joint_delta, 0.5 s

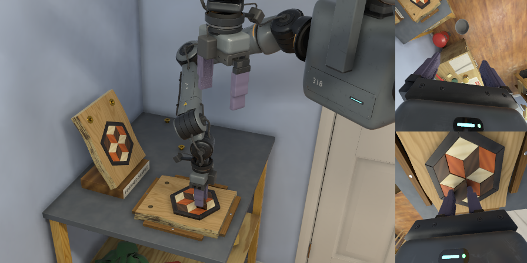R joints 53 54 -89 110 -68 -30 12, 340 -259 908, 0 0 -100, -79 -61 0, 30. L joints 146 -5 -139 64 -79 71 139, 530 72 1472, 0 0 -100, 0 100 0, 94. Torso joints 745. Base. Camera 1003 701 1839, -48 -72 -50, -84 55 2

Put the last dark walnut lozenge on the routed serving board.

R487492496478523494484489 B500500500
